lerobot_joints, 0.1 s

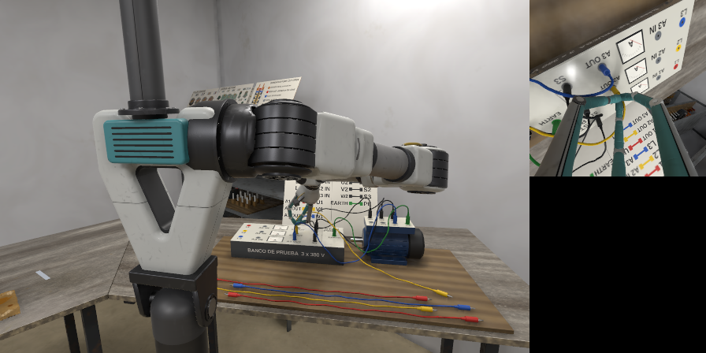R joints 71 47 -88 106 61 -55 26, 671 -121 1029, 40 30 -86, 68 54 51, 0, tips 0 3 197, 3 7 201, -4 6 201. Torso joints 524. Base. Camera -462 -307 1461, 94 26 -21, 26 -97 -3
{"j1.pos": 70.9, "j2.pos": 46.9, "j3.pos": -87.5, "j4.pos": 105.5, "j5.pos": 60.5, "j6.pos": -54.9, "j7.pos": 26.2, "grip.pos": 0, "thumb_x.pos": 0.0, "thumb_y.pos": 2.6, "thumb_z.pos": 197.0, "index_x.pos": 3.0, "index_y.pos": 6.8, "index_z.pos": 200.8, "middle_x.pos": -4.3, "middle_y.pos": 6.1, "middle_z.pos": 201.0, "t1.pos": 523.7, "forward.pos": 0.0, "left.pos": 0.0, "turn_left.pos": 0.0}

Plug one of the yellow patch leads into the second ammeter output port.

{"j1.pos": 70.2, "j2.pos": 46.4, "j3.pos": -88.0, "j4.pos": 104.6, "j5.pos": 60.3, "j6.pos": -54.6, "j7.pos": 26.0, "grip.pos": 48, "thumb_x.pos": 0.0, "thumb_y.pos": 38.5, "thumb_z.pos": 176.9, "index_x.pos": -45.9, "index_y.pos": -26.4, "index_z.pos": 163.7, "middle_x.pos": 46.7, "middle_y.pos": -26.9, "middle_z.pos": 163.0, "t1.pos": 523.3, "forward.pos": -0.1, "left.pos": 0.1, "turn_left.pos": 0.0}
